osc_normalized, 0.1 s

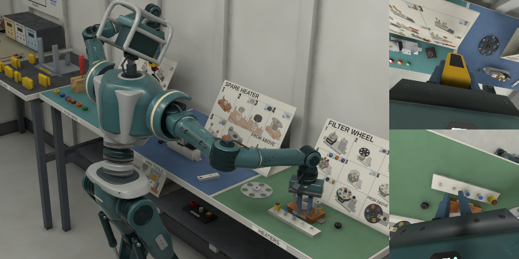R 283 -649 70, 1 0 -100, -50 87 0, 21. L 455 440 317, 1 -1 -100, 1 -100 1, 42. Base. Camera -1164 -1773 1193, 59 69 -42, 77 -64 1

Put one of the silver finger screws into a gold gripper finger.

[0.000, -0.001, -0.024, 0.000, 0.000, 0.000, 0.62, 0.000, 0.000, 0.000, 0.000, 0.000, 0.000, 0.42, 0.000, 0.000, 0.000]
